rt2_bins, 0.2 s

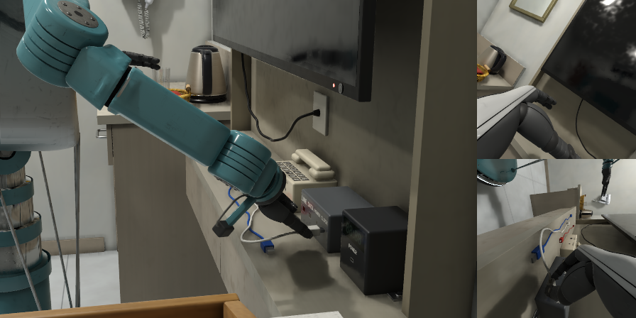R 344 -576 40, 68 -22 -70, 34 94 3, 5, tips 15 33 124, 16 60 125, 6 45 63. L 379 137 227, 47 -86 -18, -88 -45 -11, 96, tips 15 12 123, 21 -106 124, 4 -106 125. Base. Camera -257 -1345 405, 51 82 -25, 85 -53 0

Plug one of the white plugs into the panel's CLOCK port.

0 129 128 128 128 128 128 255 128 128 128 128 128 128 128 128 128 128 128 128 128 128 128 0 128 128 128 128 128 128 128 128 128 128 128 128
